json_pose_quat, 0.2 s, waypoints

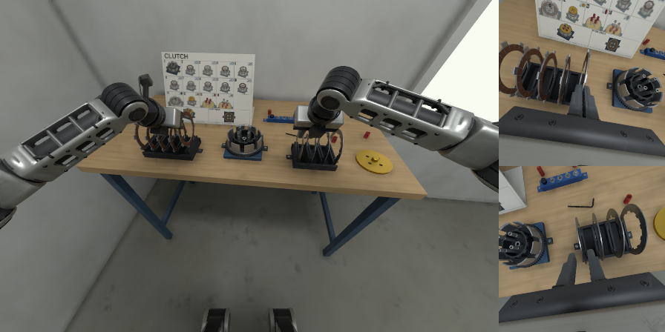R 546 -177 999, 51 -5 -86, -10 -100 0, 22. L 588 235 1002, 70 -7 -71, -10 -99 0, 2. Base. Head 0 47. Camera 120 0 1310, 68 0 -73, 0 -100 0
{"right": {"position": [0.546, -0.177, 0.999], "rotation": [0.013, 0.964, -0.047, 0.263], "gripper": 0.022}, "left": {"position": [0.588, 0.235, 1.002], "rotation": [0.018, 0.922, -0.049, 0.383], "gripper": 0.002}, "base": [0.000, 0.000, 0.000], "head": [0.002, 0.821]}

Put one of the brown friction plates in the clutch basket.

{"left": {"position": [0.588, 0.235, 1.017], "gripper": 0.000}}
